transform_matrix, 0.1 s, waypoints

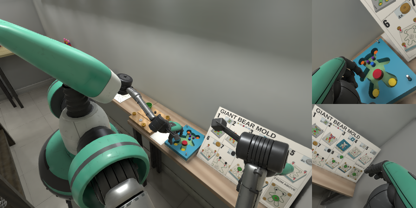R 338 -401 369, 0 0 -100, 100 0 0, 96, tips 15 -12 123, 21 106 124, 4 106 125, -13 107 122, -28 104 102. L 414 10 88, 9 3 -100, -98 -16 -9, 38, tips 15 -11 124, 15 -83 126, 7 -44 74, -10 -41 64, -21 -39 59. Base. Camera -12 -479 810, 42 68 -60, 83 -55 -3
right matrix: -0.001 1.000 0.000 0.338 1.000 0.001 0.002 -0.401 0.002 0.000 -1.000 0.369; gripper: 0.096; thumb: 0.015 -0.012 0.123; index: 0.021 0.106 0.124; middle: 0.004 0.106 0.125; ring: -0.013 0.107 0.122; little: -0.028 0.104 0.102
left matrix: 0.158 -0.984 0.086 0.414 -0.987 -0.156 0.030 0.010 -0.016 -0.090 -0.996 0.088; gripper: 0.038; thumb: 0.015 -0.011 0.124; index: 0.015 -0.083 0.126; middle: 0.007 -0.044 0.074; ring: -0.010 -0.041 0.064; little: -0.021 -0.039 0.059
base: 0.000 0.000 0.000

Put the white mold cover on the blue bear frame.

right matrix: -0.002 1.000 0.001 0.338 1.000 0.002 0.000 -0.401 0.000 0.001 -1.000 0.369
left matrix: 0.161 -0.982 0.102 0.412 -0.987 -0.157 0.044 0.138 -0.027 -0.108 -0.994 0.099; ring: -0.010 -0.041 0.065; little: -0.021 -0.039 0.058
